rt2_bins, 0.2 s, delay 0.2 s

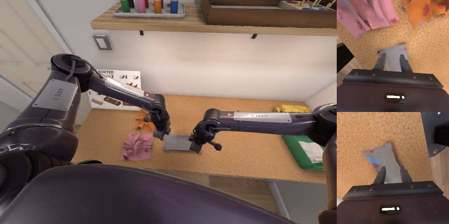R 382 -65 85, 6 6 -100, -98 20 -5, 39. L 396 119 84, 1 -7 -100, 98 -21 2, 39. Base. Camera 127 19 729, 57 15 -81, 26 -97 0

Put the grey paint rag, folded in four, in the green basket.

0 123 141 128 132 127 102 164 132 129 128 124 128 103 164 128 128 128
